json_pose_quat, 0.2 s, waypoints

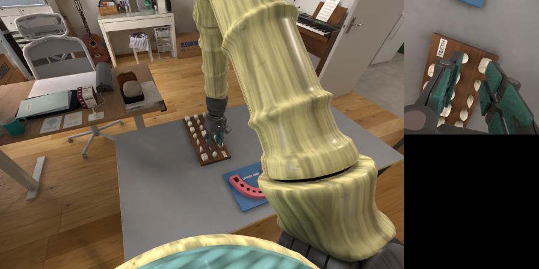R 620 -395 157, -1 0 -100, 13 99 0, 34. Base. Head -30 45. Camera 121 -41 811, 61 -35 -71, -50 -87 0
{"arm": {"position": [0.620, -0.395, 0.157], "rotation": [0.003, -0.067, -0.998, 0.000], "gripper": 0.034}, "base": [0.000, 0.000, 0.000], "head": [-0.523, 0.784]}

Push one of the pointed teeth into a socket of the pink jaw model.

{"arm": {"position": [0.635, -0.406, 0.120], "rotation": [0.003, -0.084, -0.996, 0.000]}, "head": [-0.525, 0.784]}
